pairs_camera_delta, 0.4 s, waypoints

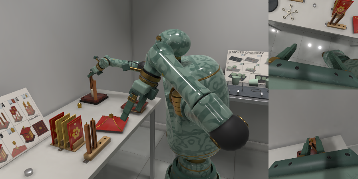R -353 -111 1740, -70 47 54, 44 -31 84, 17. L -7 76 744, -41 85 34, 40 -17 90, 110. Base. Camera 649, -2 -94 -33

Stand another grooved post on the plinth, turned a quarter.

R: position x=+0 y=+10 z=+3 grip=-17 | L: position x=+0 y=+0 z=+0 | base forward=+0 left=+0 turn_left=+0.0
